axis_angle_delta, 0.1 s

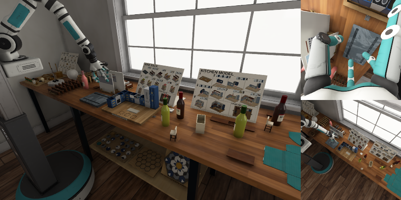R 501 -260 207, 27 -2 -96, -78 58 -23, 72, tips 0 -44 147, 112 -37 130, 26 35 147, -26 36 147, -111 -36 131. Base. Camera -284 -1329 614, 71 54 -45, 58 -81 -6

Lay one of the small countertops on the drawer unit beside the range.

position: 2.6 5.3 0.7; rotation: -0.23 0.09 0.97 21.7; gripper: 7.2; thumb: 0.0 0.0 0.0; index: 0.0 0.0 0.0; middle: 0.0 0.1 0.0; ring: 0.0 0.0 0.0; little: -0.2 -0.1 -0.2
base: 0.0 0.0 0.0
